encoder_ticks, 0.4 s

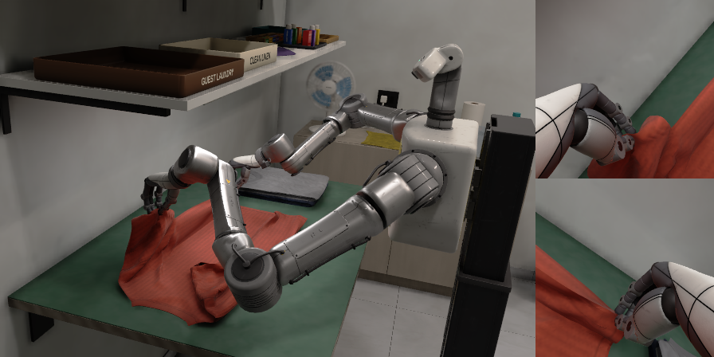R joints 71 64 -93 113 18 -56 99, 707 -225 72, 25 0 -97, 97 0 25, 0, tips 18 48 131, 24 63 136, 6 61 135, -11 56 131. L joints 41 47 -31 113 37 -72 35, 714 227 153, 23 -5 -97, -92 30 -23, 0, tips 18 -49 132, 26 -63 136, 6 -60 135, -11 -56 131. Torso joints 659. Base. Camera -5 1339 720, 33 -88 -33, -93 -37 6
2855,2773,987,3333,2250,1412,3170,0,18,48,131,24,63,136,6,61,135,-11,56,131,2517,2587,1700,3336,2474,1227,2447,0,18,-49,132,26,-63,136,6,-60,135,-11,-56,131,659,0,0,2048

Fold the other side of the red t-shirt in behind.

2854,2774,988,3334,2251,1411,3170,0,20,70,120,22,44,128,6,53,131,-11,57,131,2514,2587,1701,3341,2473,1225,2450,0,20,-72,120,22,-43,128,6,-52,131,-11,-55,131,659,0,0,2048
